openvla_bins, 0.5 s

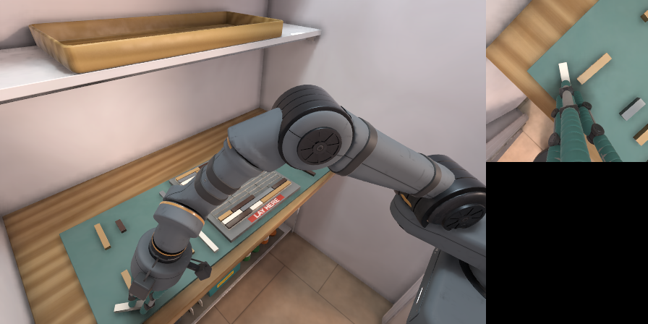R -225 309 537, -43 77 47, -63 -63 45, 18. Camera 612, 4 -79 -61

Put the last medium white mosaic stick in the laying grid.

159 115 149 130 80 92 25
